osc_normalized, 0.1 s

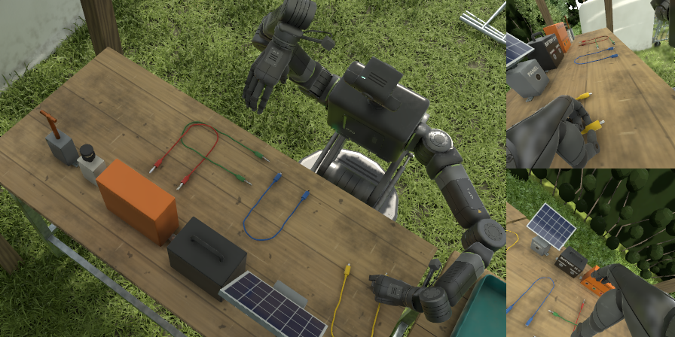R 466 -190 453, 0 0 -100, 100 0 0, 96, tips 15 -12 123, 21 106 124, 4 106 125, -13 107 122, -28 104 102. L 543 308 21, -36 -12 -93, -30 95 0, 1, tips 18 -34 106, 19 -57 108, 6 -43 70, -10 -40 62, -21 -40 56. Base. Camera 1236 212 1527, -45 -25 -86, -57 82 6

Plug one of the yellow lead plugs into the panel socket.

[0.000, 0.000, 0.000, 0.000, 0.000, 0.000, -1.00, 0.000, 0.000, 0.000, 0.000, 0.000, 0.000, 0.000, 0.000, 0.000, 0.000, 0.000, 0.000, 0.000, 0.000, 0.000, 0.024, -0.038, 0.060, 0.012, 0.016, 0.146, 1.00, 0.000, 0.000, 0.000, 0.000, 0.000, 0.000, 0.000, 0.000, -0.011, 0.000, 0.000, -0.011, 0.000, 0.000, 0.000, 0.000, 0.000, 0.000]
